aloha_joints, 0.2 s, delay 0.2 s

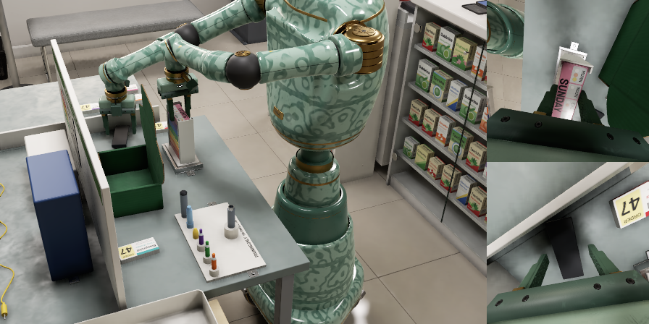R joints 60 31 -57 58 91 -103 -15, 564 -310 33, 0 0 -100, -92 38 0, 76. L joints 91 -7 -97 72 120 -100 17, 431 -103 161, -1 0 -100, 100 -7 -1, 39. Torso joints 397. Base. Camera 966 1387 1023, -38 -75 -55, -89 45 1
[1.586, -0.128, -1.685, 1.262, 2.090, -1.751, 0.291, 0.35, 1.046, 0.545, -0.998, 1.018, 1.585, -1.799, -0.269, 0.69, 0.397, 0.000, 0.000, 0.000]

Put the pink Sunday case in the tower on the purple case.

[1.585, -0.129, -1.687, 1.262, 2.087, -1.750, 0.293, 0.26, 1.029, 0.523, -0.999, 0.969, 1.545, -1.744, -0.314, 0.69, 0.397, 0.000, 0.000, 0.000]
